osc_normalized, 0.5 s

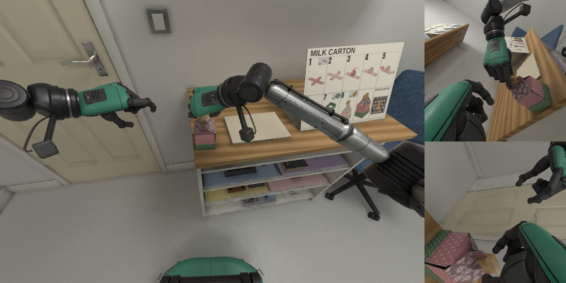R 532 13 138, 62 4 -78, -7 100 0, 22, tips 15 21 124, 15 72 125, 7 44 74, -10 40 64, -21 39 59. L 481 182 175, 47 -29 -84, -26 86 -44, 41, tips 15 -9 117, 15 -86 118, 7 -44 74, -9 -40 66, -21 -39 60. Base. Head -2 41. Camera 140 -2 450, 67 -2 -74, -3 -100 0

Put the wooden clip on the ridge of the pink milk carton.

[-0.031, -0.006, 0.117, 0.000, 0.000, 0.000, 0.54, 0.000, 0.000, 0.000, 0.000, 0.000, 0.000, 0.000, 0.000, 0.000, 0.000, 0.000, 0.006, 0.000, 0.000, 0.000, 0.000, 0.000, 0.000, 0.000, 0.000, 0.000, 0.14, 0.000, 0.000, 0.000, 0.000, 0.000, 0.000, 0.000, 0.000, 0.000, 0.000, 0.000, 0.000, 0.000, 0.000, 0.000, 0.000, 0.000, 0.000, 0.000, 0.000]
